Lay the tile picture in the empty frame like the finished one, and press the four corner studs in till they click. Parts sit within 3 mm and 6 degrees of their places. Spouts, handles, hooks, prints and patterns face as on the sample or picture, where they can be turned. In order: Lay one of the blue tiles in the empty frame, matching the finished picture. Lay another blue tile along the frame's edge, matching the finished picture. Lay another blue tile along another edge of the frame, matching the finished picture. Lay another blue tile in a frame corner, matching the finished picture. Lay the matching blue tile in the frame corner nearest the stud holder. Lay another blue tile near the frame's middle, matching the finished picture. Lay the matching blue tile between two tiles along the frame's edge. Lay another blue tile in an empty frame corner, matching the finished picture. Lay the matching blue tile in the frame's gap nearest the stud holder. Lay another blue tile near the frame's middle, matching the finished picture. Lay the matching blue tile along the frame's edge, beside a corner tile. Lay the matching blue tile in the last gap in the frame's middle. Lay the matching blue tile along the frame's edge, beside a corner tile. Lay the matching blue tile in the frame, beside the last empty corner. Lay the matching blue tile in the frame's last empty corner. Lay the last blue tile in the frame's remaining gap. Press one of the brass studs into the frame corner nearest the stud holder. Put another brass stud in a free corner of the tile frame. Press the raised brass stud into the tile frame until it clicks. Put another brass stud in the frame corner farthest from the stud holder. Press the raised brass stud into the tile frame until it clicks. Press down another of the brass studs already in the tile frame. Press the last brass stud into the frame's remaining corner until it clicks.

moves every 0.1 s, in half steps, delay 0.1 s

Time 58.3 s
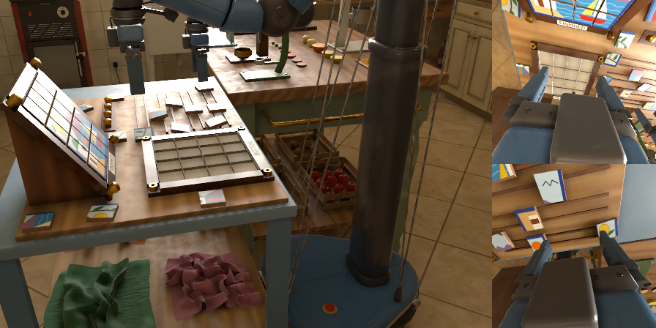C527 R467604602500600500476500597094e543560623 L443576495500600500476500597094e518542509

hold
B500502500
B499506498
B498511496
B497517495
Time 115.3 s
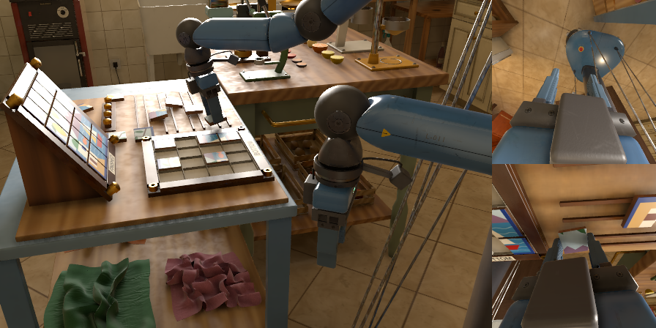C527 R480616550521598505464503593049e541546516 L534614400500600500537500593056e610556375

R483470444498506509500
R477482415496506511500
R472492394497508513500
R469500380497508513500
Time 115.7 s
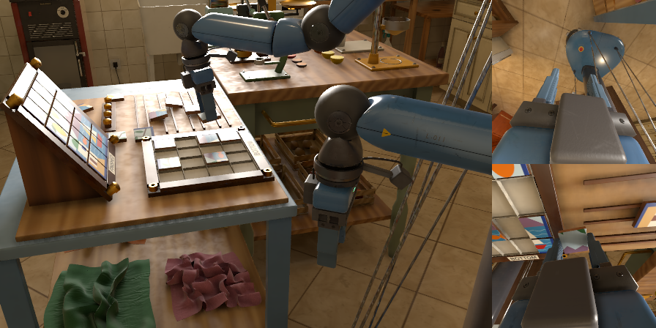C527 R476611532513599503469501595049e545552508 L534614400500600500537500593056e610556375

R467506378497508513500
R469510390497508513500
R475512407497508513500
R483512434498506511500
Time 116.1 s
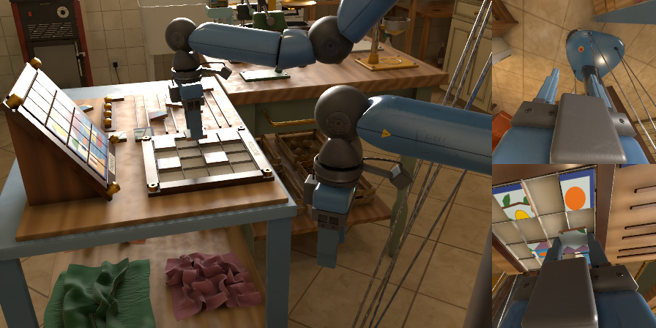C527 R469613508503600501475500597049e546555498 L534614400500600500537500593056e610556375

R492512463499504506500
R495506485499502504500
R497502497
R500500500
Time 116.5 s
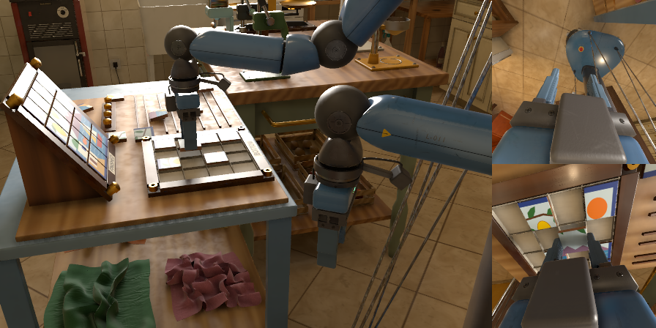C527 R468614503500600500477500597049e547556496 L534614400500600500537500593056e610556375

hold
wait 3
R500498502
hold
hold
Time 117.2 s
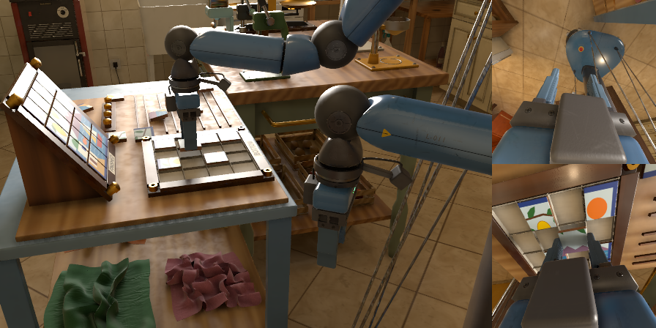C527 R468614503500600500477500597049e547556496 L534614400500600500537500593056e610556375

hold
R498506498
R498514498
R498518498
R500518500
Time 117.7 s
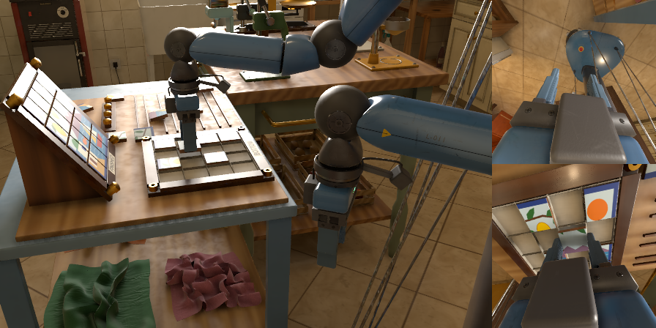C527 R467617503500600500477500597049e547555496 L534614400500600500537500593056e610556375

R500514500
R500508500
R500502500
hold
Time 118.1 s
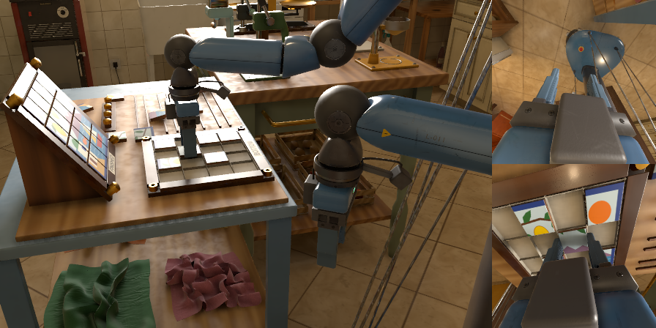C527 R467619503500600500477500597049e547555496 L534614400500600500537500593056e610556375

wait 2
R500502500500500500510
R500502500498500500507
hold
R500500500500500500500
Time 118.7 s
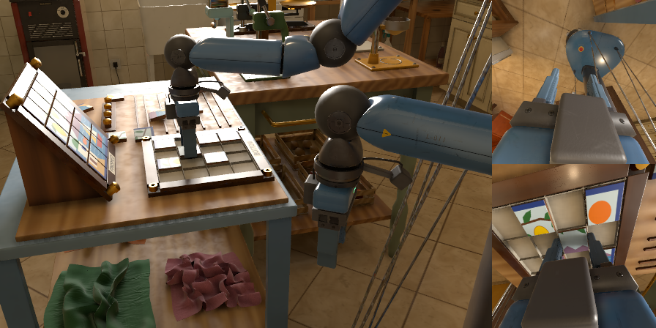C527 R467619503500600500477500597058e547555496 L534614400500600500537500593056e610556375

R500498500
R500492500 L500496500
R500484500 L500494500
R500476500 L500492500
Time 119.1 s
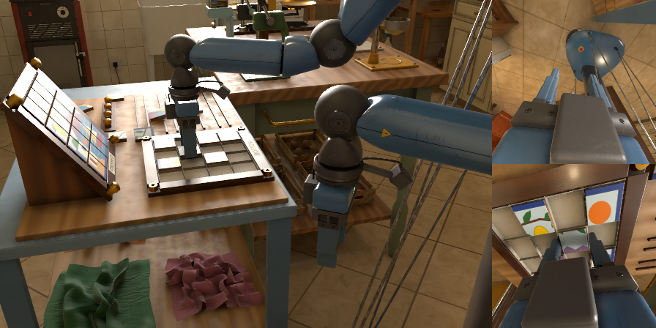C527 R467619503500600500477500597056e547555496 L534614400500600500537500593056e610556375

R500472500 L500492500
R500474500 L500492500
R500480500 L500494500
L500496500
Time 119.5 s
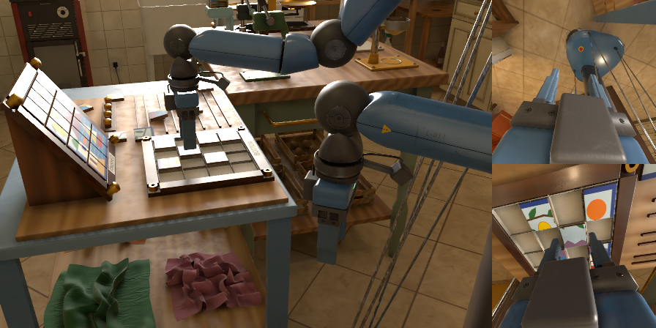C527 R467613503500600500477500597056e547555496 L534612400500600500537500593056e610556375

hold
hold
hold
B500498502
B499494507
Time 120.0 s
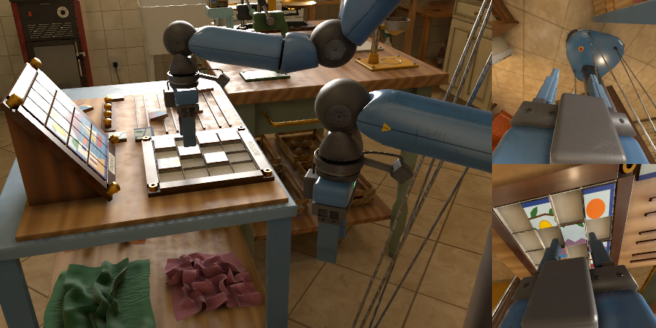C527 R467612503500600500477500597056e547555496 L534612400500600500537500593056e610556375

B499488515
B499482524
R503498504 B499476532
B498470539
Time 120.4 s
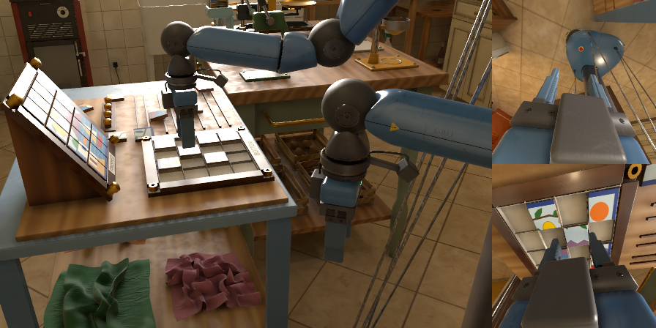C527 R466612501500600500471500596056e546555499 L538612401500600500531500595056e617556383

B498465546
B499460553
B499456559
B499452564
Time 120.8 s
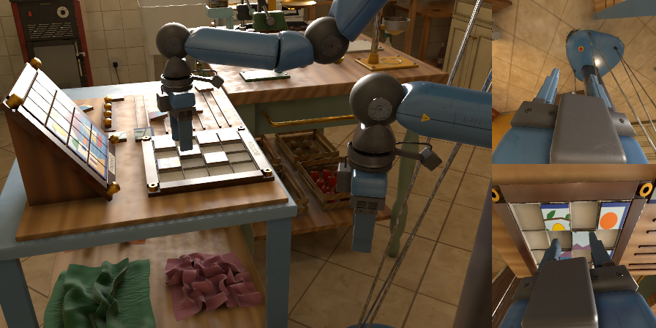C527 R464612495500600500457500590056e543555506 L550612408500600500517500599056e632556403

B499449567
B500446571
B500443575
B500442577
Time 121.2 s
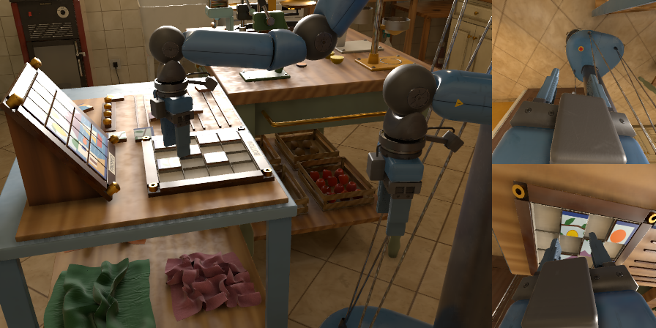C527 R462612487500600500439500579056e536555514 L565612420500600500496500600056e646556433

B499441578
B499441579
B500442578
B500443576
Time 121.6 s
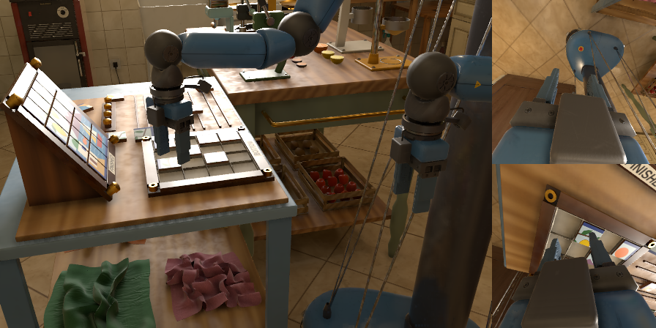C527 R462612477500600500422500562056e528555522 L578612437500600500472500596056e653556469

B499444574
B499446572
B499449567
B499453563
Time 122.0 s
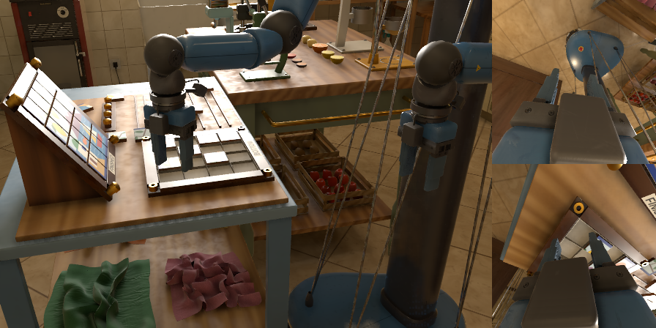C527 R464612468500600500410500543056e518555526 L586612455500600500451500587056e652556502

B499457558
B499461552
B499466545
B499472538
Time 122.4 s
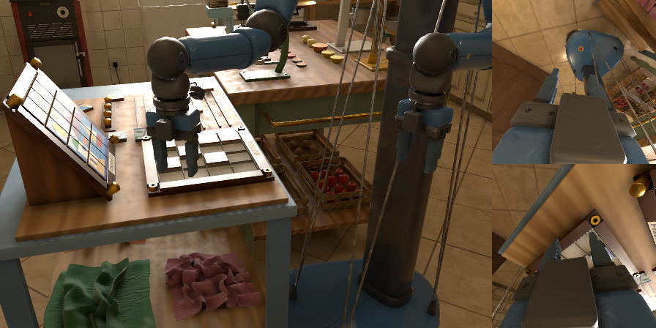C527 R467612462500600500404500527056e511555528 L589612470500600500437500577056e647556527

B499477531
B498483523
B499489514
B499495506
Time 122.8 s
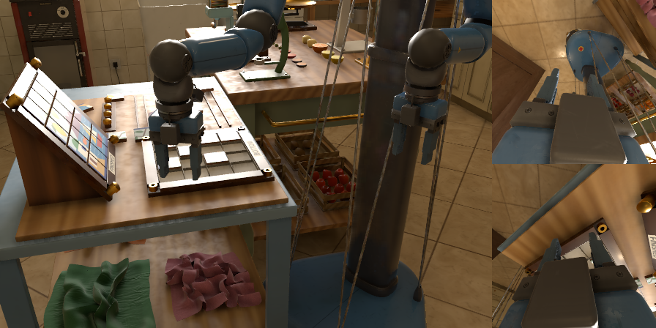C527 R468612459500600500402500518056e507555529 L590612478501600500430501572056e643556537

hold
hold
hold
hold
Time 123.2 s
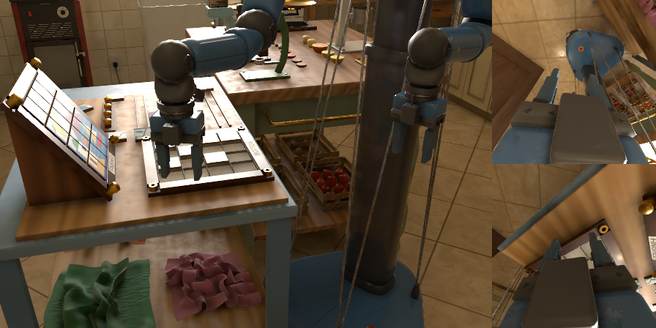C527 R469612459500600500402500518056e507555529 L590612478500600500430500571056e643556537

hold
R499500508
R496500518500496500500
R492500543500492500500
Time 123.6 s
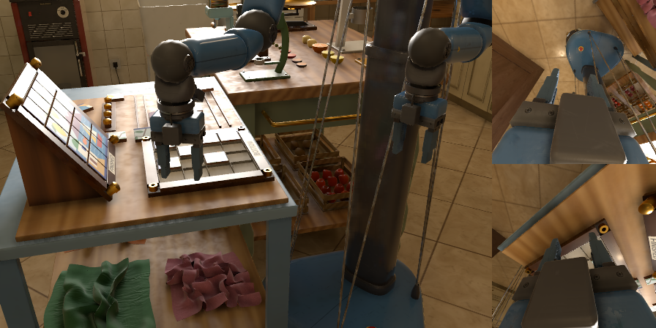C527 R468612460500600500402500518056e507556530 L590612478501600500430500571056e643556538

R487500570500490500500
R480500594500488500500
R474500613500486500500
R470504621500484500500
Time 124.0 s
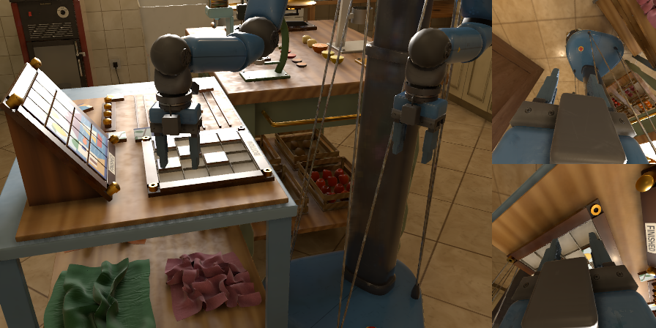C527 R466612474500600500401500511056e509562540 L590612478500600500430500571056e643556538

R469504620500484500500
R466504619503484500500
R462504617503486500500
R456504615501486502500
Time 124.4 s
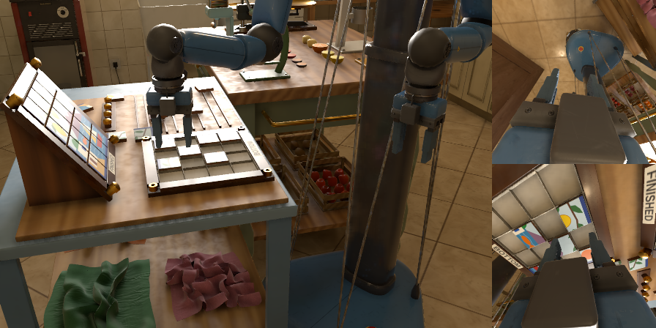C527 R458613504500600499400500497056e515569560 L590612478500600500430500571056e643556538

R446504612500484500500
R433506604502484499500
R418504591503486500500
R398504560503486500500
